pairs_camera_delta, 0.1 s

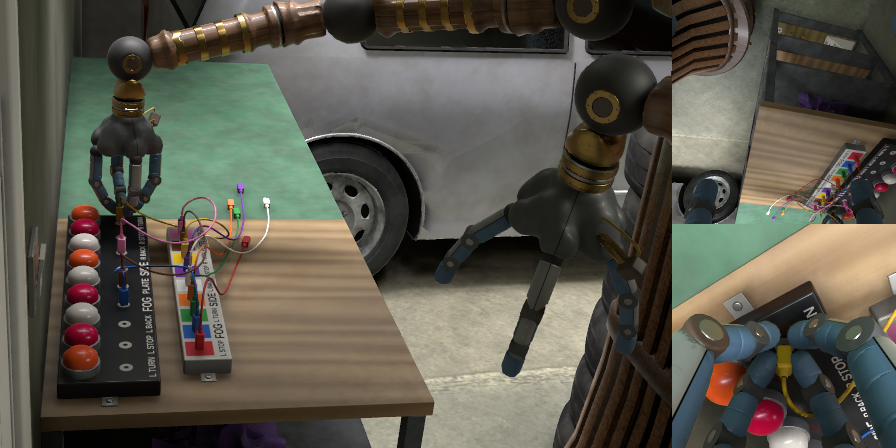R -405 -38 1972, -11 92 36, 46 37 -81, 18, tips 0 -18 179, 18 0 179, 0 19 179, -19 0 179. L 231 95 1200, -18 80 57, -36 49 -79, 195, tips 0 110 179, 110 0 179, 0 -110 179, -110 0 179. Base. Camera 885, 10 -90 -42

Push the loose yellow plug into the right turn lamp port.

R: position x=+0 y=+3 z=-2 rotation rx=+0.1 ry=+0.0 rz=+0.0 grip=-15 thumb thumb_x=+0 thumb_y=+0 thumb_z=+0 index index_x=+0 index_y=+0 index_z=+0 middle middle_x=-10 middle_y=-19 middle_z=-11 ring ring_x=+18 ring_y=+11 ring_z=-11 | L: position x=+0 y=+0 z=+0 | base forward=+0 left=+0 turn_left=+0.0
